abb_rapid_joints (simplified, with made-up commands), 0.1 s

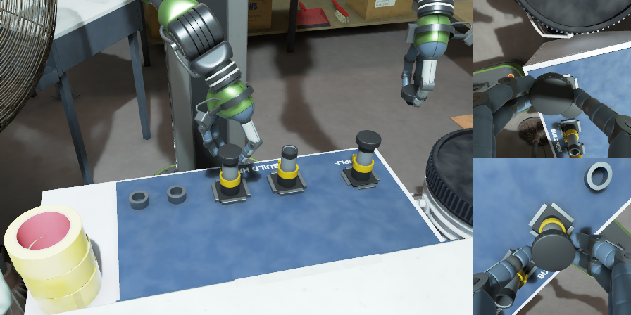R joints -16 8 77 23 -51 143, 537 -57 113, -2 0 -100, -72 -69 1, 39, tips 0 -28 145, 12 28 147, -12 28 147. L joints 17 3 96 24 -66 141, 533 313 197, 0 0 -100, 95 -32 0, 40, tips 0 29 145, 12 -27 146, -12 -28 146. Torso joints 821. Base. Camera 1228 -201 663, -76 17 -63, 22 98 0
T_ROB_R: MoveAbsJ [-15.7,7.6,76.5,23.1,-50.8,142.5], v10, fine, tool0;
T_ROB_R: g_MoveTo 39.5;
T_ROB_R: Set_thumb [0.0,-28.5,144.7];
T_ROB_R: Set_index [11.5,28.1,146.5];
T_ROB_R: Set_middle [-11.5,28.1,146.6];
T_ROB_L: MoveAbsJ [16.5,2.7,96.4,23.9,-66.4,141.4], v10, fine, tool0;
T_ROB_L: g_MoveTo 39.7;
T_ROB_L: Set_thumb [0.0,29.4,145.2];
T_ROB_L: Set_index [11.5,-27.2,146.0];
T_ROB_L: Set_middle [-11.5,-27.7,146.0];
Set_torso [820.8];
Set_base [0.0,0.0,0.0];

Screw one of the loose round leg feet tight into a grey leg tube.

T_ROB_R: MoveAbsJ [-18.4,6.1,78.1,8.7,-44.6,166.5], v600, fine, tool0;
T_ROB_R: g_MoveTo 25.0;
T_ROB_R: Set_thumb [0.0,-18.1,142.3];
T_ROB_R: Set_index [11.5,19.5,144.7];
T_ROB_R: Set_middle [-11.5,19.5,144.7];
T_ROB_L: g_MoveTo 25.2;
T_ROB_L: Set_thumb [0.0,19.4,142.9];
T_ROB_L: Set_index [11.5,-18.6,143.6];
T_ROB_L: Set_middle [-11.5,-18.1,143.4];
Set_base [-0.2,-0.2,0.0];
